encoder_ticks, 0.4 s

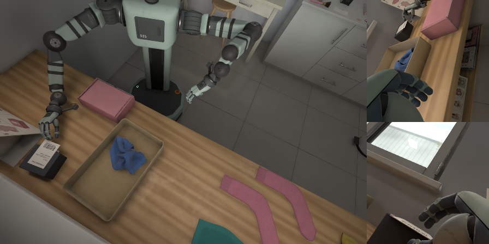R joints 82 48 36 63 -58 22 -57, 678 -366 820, 82 27 -51, 56 -15 82, 26, tips 12 20 105, 20 59 105, 5 59 105, -8 34 56. L joints 137 78 54 121 56 -21 -98, 411 264 894, 1 0 -100, -51 86 0, 49, tips 12 -8 105, 17 -71 105, 4 -70 105, -11 -71 102. Torso joints 624. Base. Camera 955 161 1664, -45 7 -89, -8 99 11
2977,2593,2452,2761,1393,2293,1404,26,12,20,105,20,59,105,5,59,105,-8,34,56,3604,2931,2657,3429,2680,1807,935,49,12,-8,105,17,-71,105,4,-70,105,-11,-71,102,624,0,0,2048

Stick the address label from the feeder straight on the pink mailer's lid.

2946,2542,2478,2656,1435,2279,1468,26,13,20,105,20,60,105,5,59,105,-8,34,56,3604,2931,2657,3429,2681,1806,936,49,12,-8,105,17,-70,105,4,-70,105,-11,-71,102,624,0,0,2048
